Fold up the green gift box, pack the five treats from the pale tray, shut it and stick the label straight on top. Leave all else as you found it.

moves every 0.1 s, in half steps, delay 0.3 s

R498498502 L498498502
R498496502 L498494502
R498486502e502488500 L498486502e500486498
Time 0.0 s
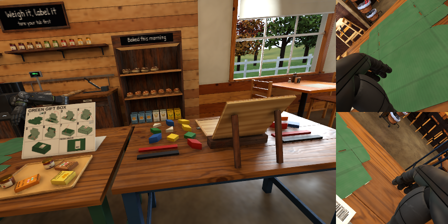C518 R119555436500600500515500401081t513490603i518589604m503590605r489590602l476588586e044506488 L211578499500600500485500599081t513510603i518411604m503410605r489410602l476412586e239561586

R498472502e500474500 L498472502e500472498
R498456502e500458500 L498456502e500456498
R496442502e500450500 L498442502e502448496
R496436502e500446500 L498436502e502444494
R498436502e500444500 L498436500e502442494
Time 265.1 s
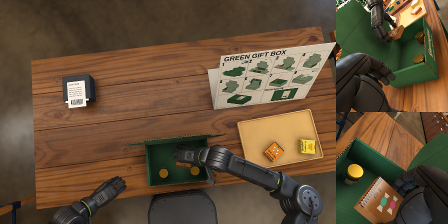C581 R510738240500600499400500508050t512507604i518570605m503570605r490570602l476567592e603700207 L451730211514598510420518442052t512493605i518428605m504428605r489428602l477426592e392670131

R478600502
R496606504
R502600504
R504580504
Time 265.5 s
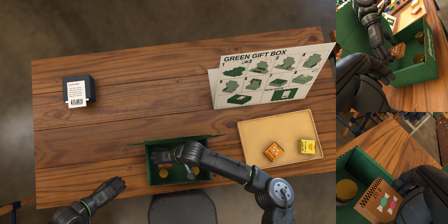C581 R494747239500600499400500490050t512507604i518570605m503570605r490570602l476567592e585702212 L450730211514598511420518442052t512493605i518428605m504428605r489428602l477426592e392670131

R504556500t501514499i500492500m501496500r500498500l500499500
R504532500t500505500i500497500m500499500r500499500
Rt500499500i500501500m500501500r500501500l500501500
Rt500499500i500501500l500502500
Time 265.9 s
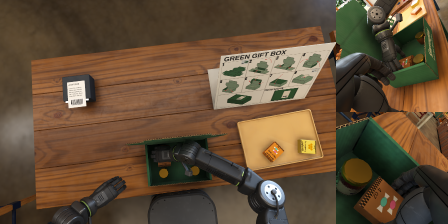C581 R494763240500600499401500490050t512507604i518570605m503570605r490570602l476567592e580709208 L451730211514598511420518442052t512493605i518428605m504428605r489428602l477426592e392670131

Rt500499500i500502500m500502500r500502500l500503500
Rt500498500i500502500m500503500r500503500l500503500
Rt500495500i500505500m500506500r500507500l500506500
Ri500506500l500510498
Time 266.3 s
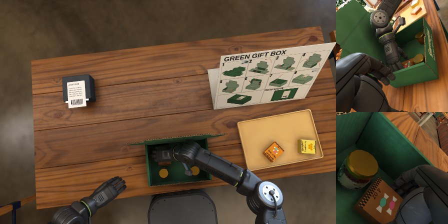C581 R494766240500600500400500490054t512505604i518572605m504571605r490571602l476568592e580711207 L451730211514598511420518442052t512493605i518428605m504428605r489428602l477426592e392670131

Rm500504500r500504500
hold
R504494498l500501500
R502470496t501500500
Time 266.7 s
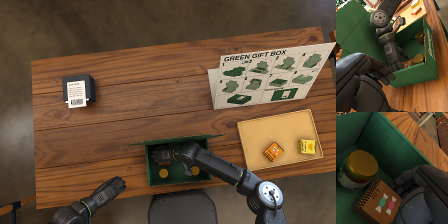C581 R494766240500600500400500490064t512501604i518577606m504577605r489577602l476577591e580711207 L451730211514598511420518442052t512493605i518428605m504428605r489428602l477426592e392670131

R502438496
R504400492e520456524
R510376488r500501500
R530378486500506500500
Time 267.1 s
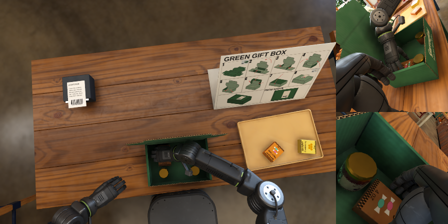C581 R494764240500600500400500490066t512500604i518578606m503578605r489578602l476580590e580711208 L451730211514598511420518442052t512493605i518428605m504428605r489428602l477426592e392670131

R560398488498512500500l500501500
R602434497498522500500
R638466501498530500500t500499500i500501500m500501500r500501500
R662486505498536500500
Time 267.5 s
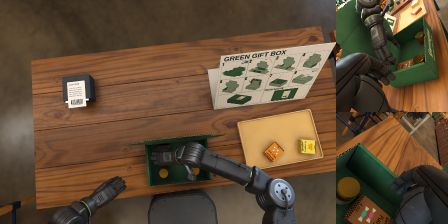C581 R496745239499600501400500492066t513500604i518578606m504578605r489579602l477580590e585703211 L451730211514598510420518442052t512493605i518428605m504428605r489428602l477426592e392670131

R672496507498538498500i500501500m500501500r500501500l500502499
R676500507498538498500m500501500e636470423
R676502509498540498500t500499500i500501500m500501500r500501500
R678502507498540500500
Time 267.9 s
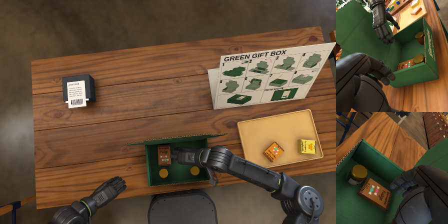C581 R518739239499600500400499509067t513499604i518579606m503579605r489580602l477579590e605700207 L451730211514598511420518442052t512493605i518428605m504428605r489428602l477426592e392670131

R678502507500540500500t500499500i500501500m500501500r500501500
R678502507500540498500
R676500507500540498500t500499500i500501500m500501500r500501500l499503499
R676500509498540498500m500501500
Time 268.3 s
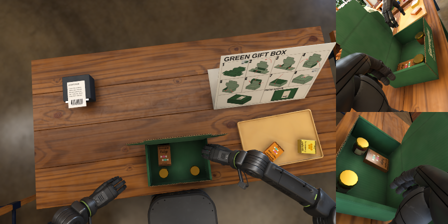C581 R547739241499600500405499531069t513498604i518580606m503580605r489581602l477580590e626695193 L451730211514598511420518442052t512493605i518428605m504428605r489428602l477426592e392671131

R674500509500538500500t500499500i500501500m500502500r500501500
R674500509500538500500m500501500
R674500507500540498500t500499500i499501500m500501500r500502500l500501500
R674500507500540498500
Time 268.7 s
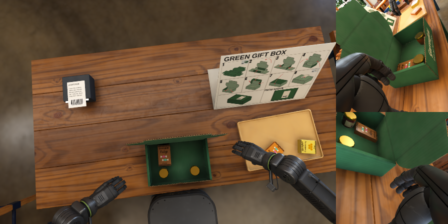C581 R576739243499600500415500552072t513497604i518581606m503581605r489581602l476582589e641686177 L451730211514598511420518442052t512493605i518428605m504428605r489428602l477426592e392671131

R666500507500538498500
R618500505500526498500
R564498500500514498500
hold
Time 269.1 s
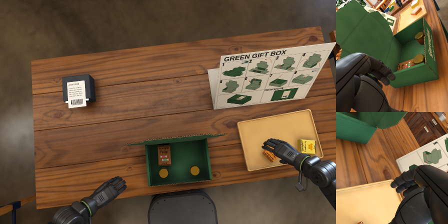C581 R605739245499600500428499570074t512496604i517583605m503582605r489583603l477582589e647677164 L451730211514598511420518442052t512493605i518428605m504428605r489428602l477426592e392671131

R504498498
hold
hold
R488536498500496500500
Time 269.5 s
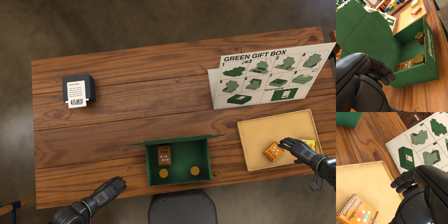C581 R616739246500600500435500576074t512496604i517583605m503582605r489583603l477582589e649673161 L451730211514598511420518442052t512493605i518428605m504428605r489428602l477426592e392671131

R478574496500492500500
R476606496500490500500
R482610496
R488596496e486542526
R494578496e488530520
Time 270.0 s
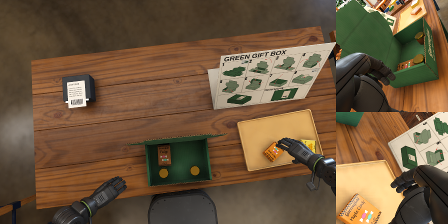C581 R615744245500600500433500575074t512496604i517583605m503582605r489583603l477582589e648676162 L451730211514598511420518442052t512493605i518428605m504428605r489428602l477426592e392671131

R498554498
R500538498
R500520498
hold
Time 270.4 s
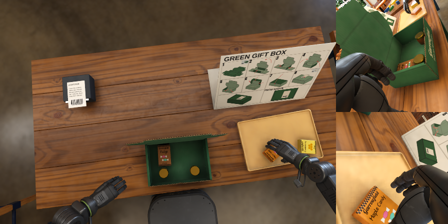C581 R613761245500600500431500573074t512496604i517583605m503582605r489583603l477582589e646683166 L451730211514598511420518442052t512493605i518428605m504428605r489428602l477426592e392671131

R500502498
Rt500504500i500498500m500498500r500498500l500497501
Rt500509500i500492500m500492500r500493500l500492503
Rt500512500i500489500m500488500r500489500l500488502
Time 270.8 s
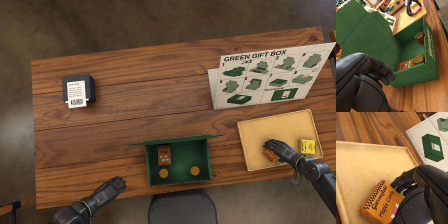C581 R613766245500600500431500573074t512496604i517583605m503582605r489583603l477582589e645685168 L451730211514598510420518442052t512493605i518428605m504428605r489428602l477426592e392671131

Rt500512500i501489500m500488500r500489500l500489501
Rt500511500i501489500m500489500r500489500l500498499
Rt500504500i500501500m500501500r500496500l500503499
Rt500512499i499498500m500501499l500502500
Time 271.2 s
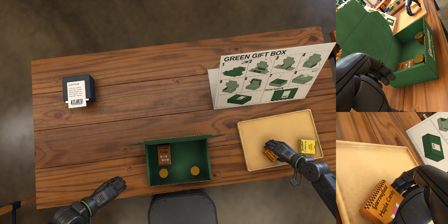C581 R613766245500600500431500573058t513504604i517575606m503575606r489576603l477572592e645685168 L451730211514598511420518442052t512493605i518428605m504428605r489428602l477426592e392671131

Rt500520498i499495500m500499499r500498499
R500496498i500492499m500496499r500498499l500499500
R500480498t500518498i500489499m500493499
R500462498r501497500
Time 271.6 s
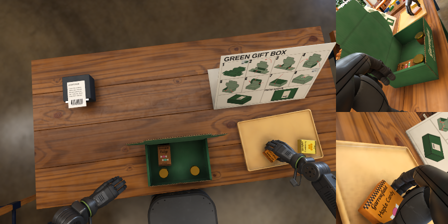C581 R613766245500600500431500573052t513507604i517572606m503572606r489570603l477571592e645685168 L451730211514598511420518442052t512493605i518428605m504428605r489428602l477426592e392671131

R500442498l500499500
R500430498
R498422500
R500426498
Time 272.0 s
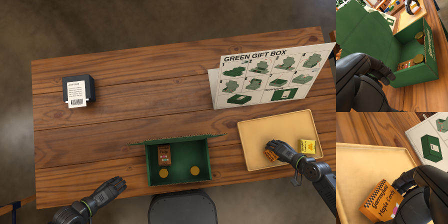C581 R613764245500600500431500573050t513509605i517572605m503571605r489571602l477570592e645684167 L451730211514598510420518442052t512493605i518428605m504428605r489428602l477426592e392671131

R500446498
hold
R500490498
hold
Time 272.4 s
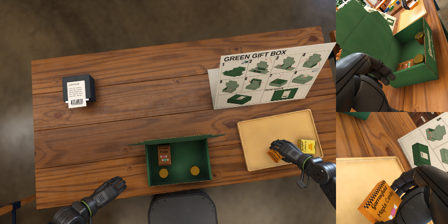C581 R613752245500600500431500573050t513509605i517572605m503571605r490571602l477569592e647679164 L451730211514598510420518442052t512493605i518428605m504428605r489428602l477426592e392671131

hold
hold
R458468496500490500500
R416442494500480500500
R376432493500472500500
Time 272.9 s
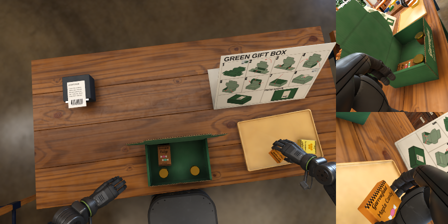C581 R613749245500600500431500573050t513509605i517572605m503571605r490570602l477569592e648677163 L451730211514598510420518442052t512493605i518428605m504428605r489428602l477426592e392671131

R356442491500468500500t499519497l500499500
R340464491500466500500
R330482491500462502500
R324494491500460502500e448556590
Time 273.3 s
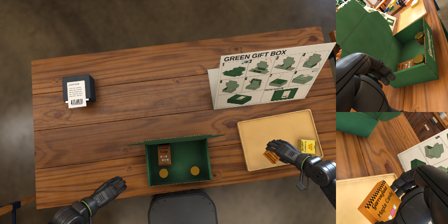C581 R602742245500600500425500566050t513509605i517572605m503571605r490570602l477569592e647677165 L451730211514598511420518442052t512493605i518428605m504428605r489428602l477426592e392671131

R322498489500460502500
R320498489502460500500
R320498489502460500500
R320496489500460500500
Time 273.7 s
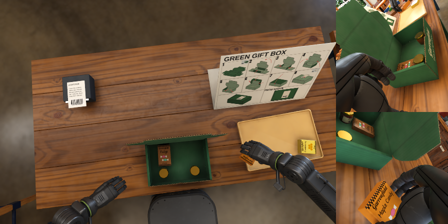C581 R575738243500600500413500549050t512509604i517572605m503571605r490570602l477568592e641685176 L451730211514598510420518442052t512493605i518428605m504428605r489428602l477426592e392671131

R320498489500460502500
R320498489500460502500e370530593
R322498489502460502500
R324500489502462502500
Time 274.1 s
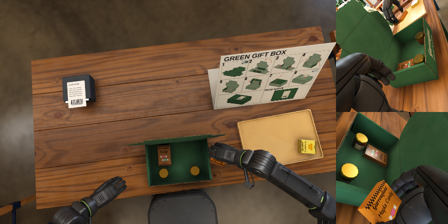C581 R545738242500600500404501528050t512509604i517572605m503571605r490570602l477568592e627694193 L451730211514598510420518442052t512493605i518428605m504428605r489428602l477426592e392670131

R332506489502464502500
R362526491502470502500
R400550495502478502500
R444578502
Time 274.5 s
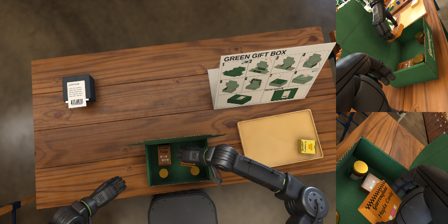C581 R515738240500600499400500505050t512509604i517572605m503571605r490570602l477568592e604699208 L451730211514598510420518442052t512493605i518428605m504428605r489428602l477426592e392670131

R476596504
R496592506
R504576504502500500500t501518497m501494499r499498500l500499500
R506554502
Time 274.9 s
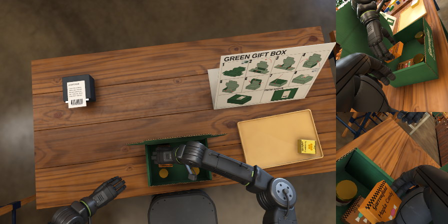C581 R495745239500600499400500491050t512509604i517572605m503571605r490570602l477568592e584703212 L450730211514598510420518442052t512493605i518428605m504428605r489428602l477426592e392670131

R504538500t501514499i500492500m500495500
Rt500505500i500497500m500498500r500499500
R504510500t499500500i500501500m500501500r501500500l500501500
Rt499499500i500502500m500502500r501501500l500502500
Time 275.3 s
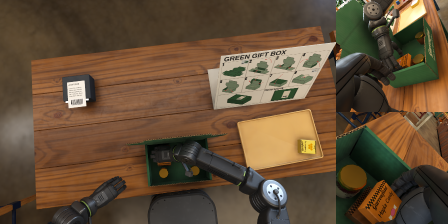C581 R494759240500600500401500490050t512509604i517572605m504571605r489570602l477567592e581708209 L451730211514598511420518442052t512493605i518428605m504428605r489428602l477426592e392670131

Rt500499500i500502500m500502500r501502500l500503500
Rt500498500i500503500m500503500r500503500l500504500
Rt500494500i500505500m500505500r500506500l500507500
Rt500494500r500506500l500507499
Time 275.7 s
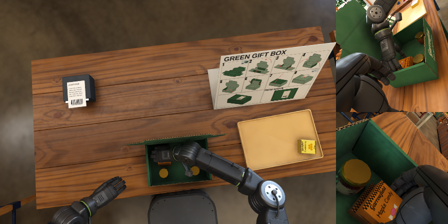C581 R494761240500600500401500490054t513507604i517573605m504573605r490571602l477568592e581709208 L451730211514598511420518442052t512493605i518428605m504428605r489428602l477426592e392670131

Ri500502500
Rl499503499
R502494498
R502470496e506482510
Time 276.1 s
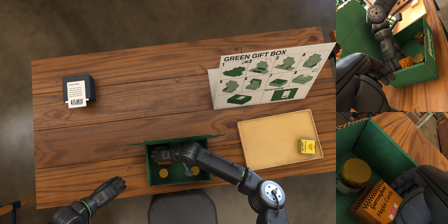C581 R494761240500600500400500490063t512502605i517578605m504577605r490577602l477576591e581709208 L451730211514598511420518442052t512493605i518428605m504428605r489428602l477426592e392670131

R504440494
R508406490
R518386486500504500500m500501500l500501500
R552398488500516500500
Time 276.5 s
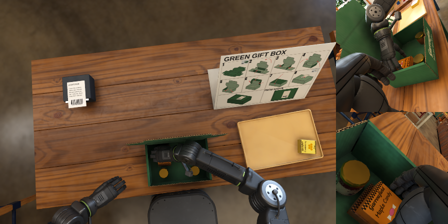C581 R494759240500600500400500490066t512500604i517578605m504578605r490579602l477579590e581709209 L451730211514598511420518442052t512493605i518428605m504428605r489428602l477426592e392670131

R590424492498528500500t500499500i500501500m500501500r500501500l500501500
R632460499498540500500
R658482505498548500500t500499500i500502500m500501500r500502500l500502499
R674496507498552500500i500501500e646480431
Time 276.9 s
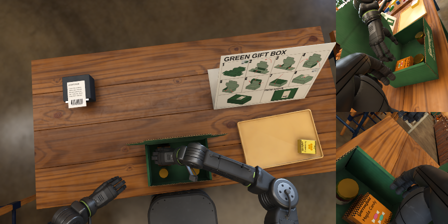C581 R498742239500600501400500495066t512500604i517578605m504579605r490579602l477579590e587702212 L451730211515598511420518442052t512493605i518428605m504428605r489428602l477426592e392670131

R678498509498554500500t500499500i500501500m500502500e642472419
R678500509500556500500i500501500e632464411
R678500509500556500500t500499500r500501500l500501500
R680502509498556498500i500501500m500501500
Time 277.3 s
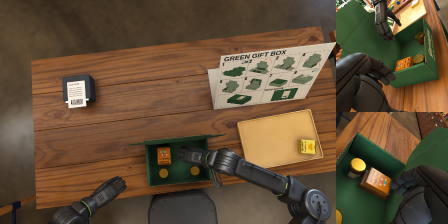C581 R524739240500600500402499522068t512499604i517580605m504580605r490581602l477581589e610700204 L451730211514598511420518442052t512493605i518428605m504428605r489428602l477426592e392670131

R680502509498556498500t500499500i500501500m500501500r500502500l500501500
R678502509498556498500t500499500i500501500m500501500
R676500509500556498500t500498500i500501500m500502500
R676500509500554500500m500501500r500501500
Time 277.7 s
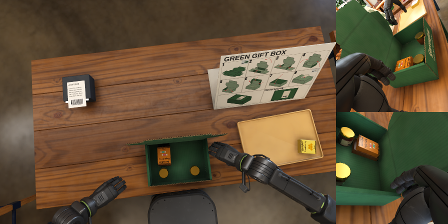C581 R553739242499600500414499552071t512498604i518581605m504581605r490581602l477582589e631693189 L451730211514598511420518442052t512493605i518428605m504428605r489428602l477426592e392671131

R676500509500554500500i500501500m500501500r500501500l500501499
R676500509500554498500m500501500r500501500
R676498507500556498500t500499500i500501500m500502500r500502500l500502499
R676498507500556498500i500501500r500501500l500500501
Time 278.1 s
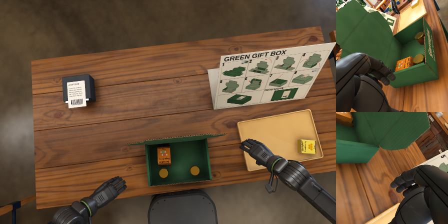C581 R582739244499600500435500576075t512495604i518583605m503583605r490583602l476583589e644683172 L451730211514598511420518442052t512493605i518428605m504428605r489428602l477426592e392671131

R676498509500556498500t500499500i500501500r500501500
R676500509500554498500i500501500l500501500
R676500509500556498500t500499500i500501500m500501500r500502500
R676500507500556498500
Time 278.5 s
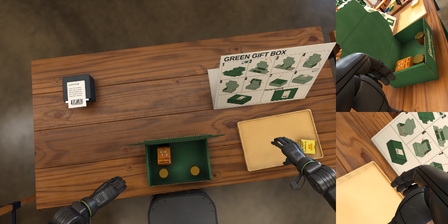C581 R611739246499600500462500593077t512494604i518584605m503584605r490585602l476584588e649673161 L451730211514598511420518442052t512493605i518428605m504428605r489428602l477426592e392671131

R666500507500552498500r500501500
R618500505500538498500
R564500502
hold
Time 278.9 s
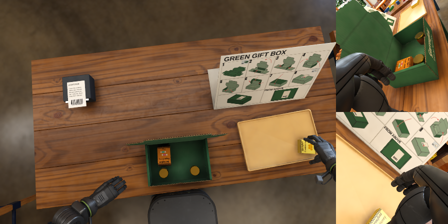C581 R641739248499600500493500600079t512493604i518585605m503585605r490586602l476585587e650669156 L451730211514598511420518442052t512493605i518428605m504428605r489428602l477426592e392671131

hold
hold
hold
R492536508500498500500
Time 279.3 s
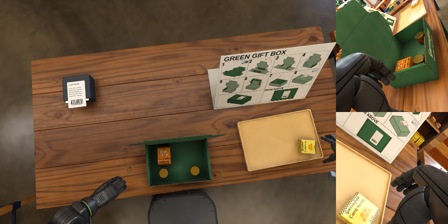C581 R652740249500600500506500600080t512493604i518585605m503585605r490586602l476585587e650669156 L451730211514598511420518442052t512493605i518428605m504428605r489428602l477426592e392671131

R484572518
R480602522500496500500
R484608518
R490596510
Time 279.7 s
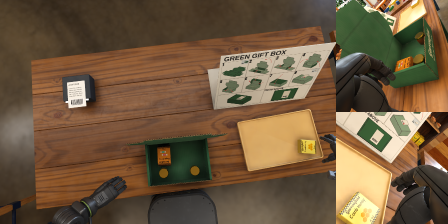C581 R652742250500600500506500600080t512493604i518585605m503585605r490586602l476585587e650669157 L451730211514598511420518442052t512493605i518428605m504428605r489428602l477426592e392671131

R496580502e486538528
R498556498
R500538498
R500522498
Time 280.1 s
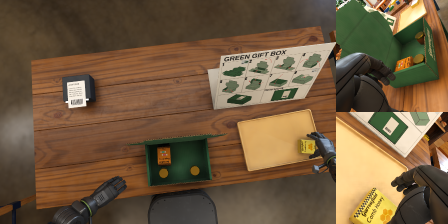C581 R649759253500600499504501600080t512493604i518585605m503585605r490586602l476585587e647679163 L451730211514598510420518442052t512493605i518428605m504428605r489428602l477426592e392671131

hold
hold
Rt500503500i500497500m500497500r500498500
Rt500509500i500491500m500492500r500492500l500496502
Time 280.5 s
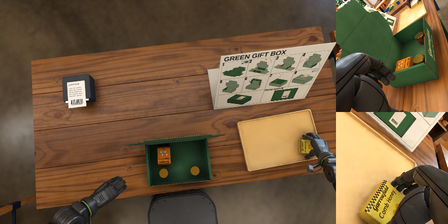C581 R649766253500600500504500600080t512493604i518585605m503585605r490586602l476585587e646683166 L451730211514598510420518442052t512493605i518428605m504428605r489428602l477426592e392670131

Rt500512500i500488500m500488500r500489500l500493503
Rt500511500i500489500m500488500r500489500l500493503
Rt500507500i500495500r500493500l500493503
Rt501506500m500499500r500494500l500492502
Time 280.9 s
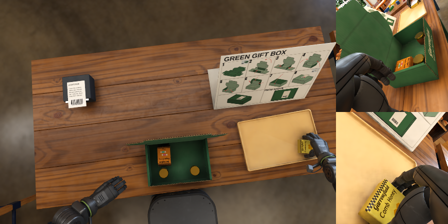C581 R649766253500600500504500600067t512500605i518578606m504580605r490581602l476583588e646683166 L451730211514598510420518442052t512493605i518428605m504428605r489428602l477426592e392670131

Rt501513500i500495500m500499500
Rt501520499i500491500m500497500r500498500
R498494498t500519498m500497499
R498480500t500519498i500489499m500495499l500498500
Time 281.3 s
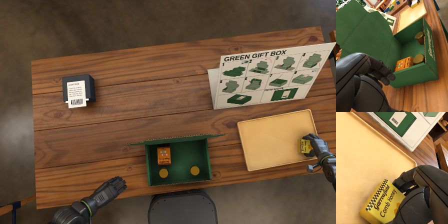C581 R649766253500600500504500600055t513505605i518573605m504573605r490572602l477572592e646683166 L451730211514598510420518442052t512493605i518428605m504428605r489428602l477426592e392670131

R498462500m500494499l501499500
R500442498
R500428498t499518498
R500422498
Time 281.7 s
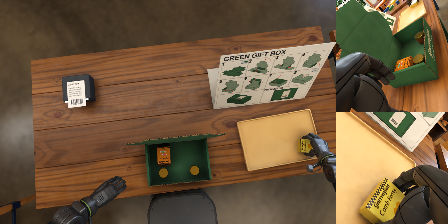C581 R649765253500600500504500600053t513507605i518573605m503573605r490572603l477571592e646683166 L451730211514598510420518442052t512493605i518428605m504428605r489428602l477426592e392670131

R500424498
R500446498
R498470498
hold
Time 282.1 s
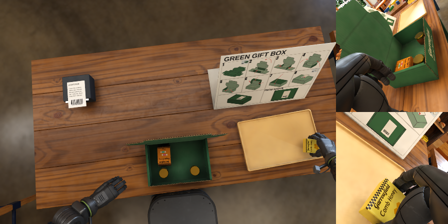C581 R649754253500600500504500600053t513507605i518572605m503572605r490572602l477571592e648678163 L451730211514598510420518442052t512493605i518428605m504428605r489428602l477426592e392670131

hold
hold
R458468496500484500500
R416442492500468500500
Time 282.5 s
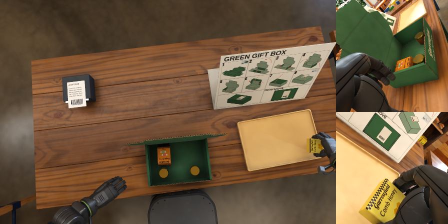C581 R649749253500600500504500600053t513507605i518572605m503572605r490572602l477571592e648675161 L451730211514598510420518442052t512493605i518428605m504428605r489428602l477426592e392670131

R376430487500452500500
R356440485500444500500
R338462483500436502500
R328480481500430502500t499518498m500495500l499499500
R322492481500426502500
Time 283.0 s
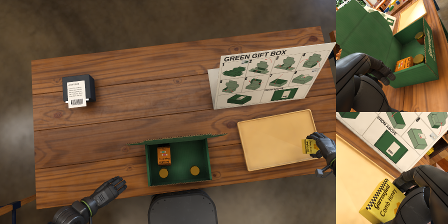C581 R639742252500600500490500600053t513507605i518572605m503572605r490572602l477571592e649672159 L451730211514598510420518442052t512493605i518428605m504428605r489428602l477426592e392670131

R320496479500424502500
R318496479500424502500
R316498479500424502500e466552578
R316498479500426502500e456558586
